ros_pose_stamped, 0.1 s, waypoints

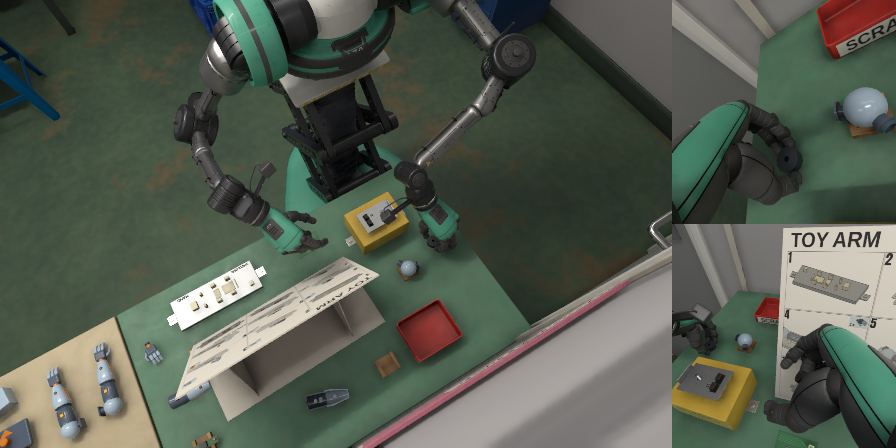R 404 -260 153, 1 65 -76, 100 -1 1, 26, tips 15 18 124, 15 75 125, 6 43 74, -10 40 66, -21 39 60. L 521 -5 17, 1 1 -100, -95 -32 -1, 26, tips 15 -24 124, 24 -65 125, 6 -64 125, -10 -43 56, -22 -42 51. Base. Camera 789 -367 1070, -38 15 -91, 49 87 -6
right_pose: {position: {x: 0.4038, y: -0.2604, z: 0.1534}, orientation: {x: -0.665, y: -0.662, z: -0.247, w: 0.242}}
right_gripper: {position: 0.0260}
right_thumb: {thumb_x: 0.0151, thumb_y: 0.0184, thumb_z: 0.1242}
right_index: {index_x: 0.0152, index_y: 0.0754, index_z: 0.1253}
right_middle: {middle_x: 0.0062, middle_y: 0.0434, middle_z: 0.0744}
right_ring: {ring_x: -0.0101, ring_y: 0.0402, ring_z: 0.0662}
right_little: {little_x: -0.0215, little_y: 0.0392, little_z: 0.0598}
left_pose: {position: {x: 0.5209, y: -0.0047, z: 0.0170}, orientation: {x: -0.814, y: 0.581, z: 0.000, w: 0.009}}
left_gripper: {position: 0.0256}
left_thumb: {thumb_x: 0.0146, thumb_y: -0.0239, thumb_z: 0.1245}
left_index: {index_x: 0.0242, index_y: -0.0648, index_z: 0.1254}
left_middle: {middle_x: 0.0059, middle_y: -0.0641, middle_z: 0.1254}
left_ring: {ring_x: -0.0100, ring_y: -0.0426, ring_z: 0.0561}
left_little: {little_x: -0.0219, little_y: -0.0420, little_z: 0.0510}
base: {forward: 0.0000, left: 0.0000, turn_left: 0.000}

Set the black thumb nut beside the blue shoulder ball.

right_pose: {position: {x: 0.4041, y: -0.2602, z: 0.1536}, orientation: {x: -0.665, y: -0.661, z: -0.248, w: 0.242}}
right_gripper: {position: 0.0256}
right_thumb: {thumb_x: 0.0147, thumb_y: 0.0188, thumb_z: 0.1246}
right_index: {index_x: 0.0152, index_y: 0.0756, index_z: 0.1255}
right_middle: {middle_x: 0.0059, middle_y: 0.0435, middle_z: 0.0741}
right_ring: {ring_x: -0.0102, ring_y: 0.0406, ring_z: 0.0660}
right_little: {little_x: -0.0212, little_y: 0.0390, little_z: 0.0590}
left_pose: {position: {x: 0.5210, y: -0.0047, z: 0.0169}, orientation: {x: -0.815, y: 0.580, z: -0.002, w: 0.003}}
left_gripper: {position: 0.0313}
left_thumb: {thumb_x: 0.0146, thumb_y: -0.0204, thumb_z: 0.1245}
left_index: {index_x: 0.0242, index_y: -0.0698, index_z: 0.1254}
left_middle: {middle_x: 0.0059, middle_y: -0.0696, middle_z: 0.1254}
left_ring: {ring_x: -0.0101, ring_y: -0.0428, ring_z: 0.0560}
left_little: {little_x: -0.0215, little_y: -0.0420, little_z: 0.0509}
base: {forward: 0.0001, left: -0.0001, turn_left: 0.000}
